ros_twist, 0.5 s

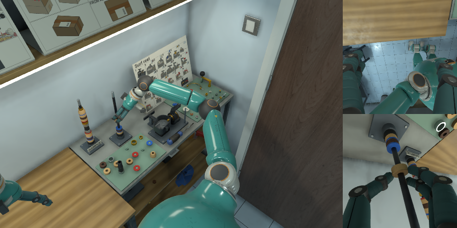R 680 -161 152, 32 54 -78, -68 70 20, 22, tips 0 -20 146, 12 22 147, -12 18 146. L 292 328 396, 0 0 -100, 0 -100 0, 126, tips 0 75 145, 12 -74 147, -12 -74 147. Base. Camera -176 228 1058, 55 -46 -70, -64 -77 1

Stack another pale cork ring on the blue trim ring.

right_twist: {linear: {x: 0.000, y: 0.000, z: -0.093}, angular: {x: 0.00, y: 0.00, z: 0.00}}
right_gripper: {position: 0.019}
right_thumb: {thumb_x: 0.000, thumb_y: -0.006, thumb_z: 0.002}
right_index: {index_x: 0.000, index_y: 0.009, index_z: 0.003}
right_middle: {middle_x: 0.000, middle_y: 0.000, middle_z: 0.000}
left_twist: {linear: {x: 0.000, y: 0.000, z: 0.000}, angular: {x: 0.00, y: 0.00, z: 0.00}}
left_gripper: {position: 0.126}
left_thumb: {thumb_x: 0.000, thumb_y: 0.000, thumb_z: 0.000}
left_index: {index_x: 0.000, index_y: 0.000, index_z: 0.000}
left_middle: {middle_x: 0.000, middle_y: 0.000, middle_z: 0.000}
cmd_vel: {linear: {x: 0.000, y: 0.000}, angular: {z: 0.000}}
